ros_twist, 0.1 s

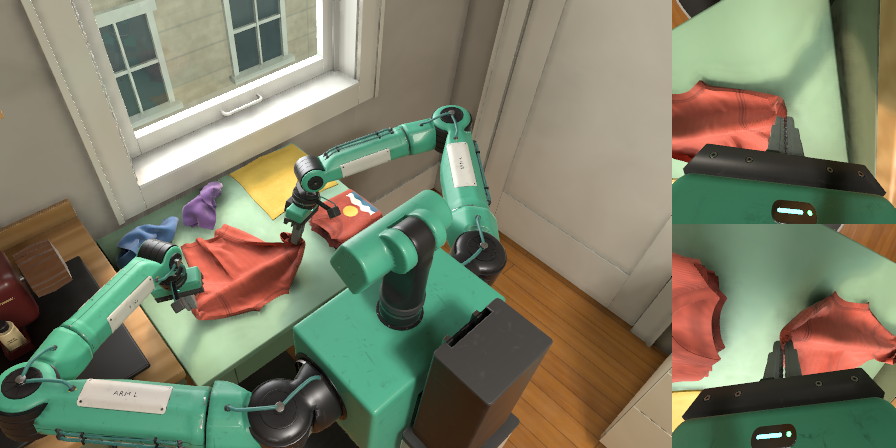R 523 -123 831, 0 27 -96, -39 88 25, 4. L 531 199 817, -1 -14 -99, 48 87 -13, 3. Base. Camera -249 412 1912, 51 -44 -74, -65 -76 1

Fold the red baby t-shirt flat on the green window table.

right_twist: {linear: {x: 0.004, y: -0.008, z: -0.004}, angular: {x: 0.00, y: 0.00, z: 0.00}}
right_gripper: {position: 0.004}
left_twist: {linear: {x: 0.000, y: 0.000, z: 0.000}, angular: {x: 0.00, y: 0.00, z: 0.00}}
left_gripper: {position: 0.000}
cmd_vel: {linear: {x: 0.000, y: 0.000}, angular: {z: 0.00}}
